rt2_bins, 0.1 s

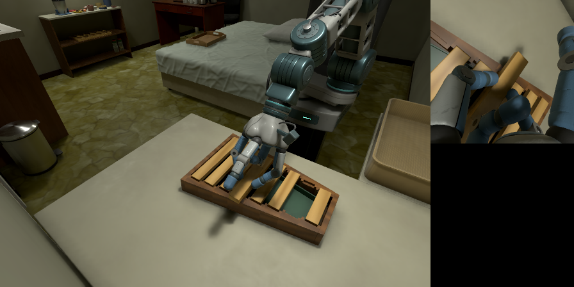R 634 123 94, 53 0 -85, 5 -100 3, 23, tips 0 -21 157, 107 0 151, 0 21 159, 23 0 98. Base. Camera 973 308 507, -59 -51 -63, -64 76 -1

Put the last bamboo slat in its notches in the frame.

0 119 141 128 128 128 128 241 128 128 128 128 128 128 128 128 128 128 128 128 128 128 128
